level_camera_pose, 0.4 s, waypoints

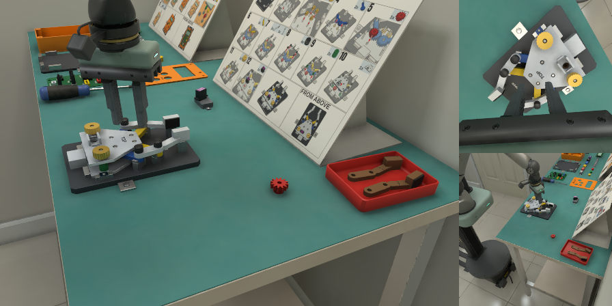R -154 290 580, 3 100 4, -98 2 17, 31. Camera 363, 1 52 85, 100 -3 0
R462572395503600504402502517031

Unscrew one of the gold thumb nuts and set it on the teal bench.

R455572381501600500434500575031
